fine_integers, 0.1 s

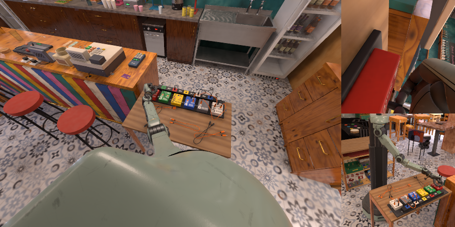R 613 632 68, 93 0 -38, 3 100 7, 0, tips 20 44 128, 24 68 131, 8 54 76, -13 52 67. Base. Head 38 57. Camera 83 40 817, 44 34 -83, 61 -79 0
61327,63236,6773,740,19568,495,0,1996,4397,12806,2437,6766,13150,784,5365,7631,-1350,5170,6744,0,0,0,6551,9881

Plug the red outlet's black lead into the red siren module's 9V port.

61311,63106,6650,707,19574,408,0,2008,4315,12795,2437,6866,13150,782,5368,7623,-1347,5172,6817,4,0,4,6526,9881
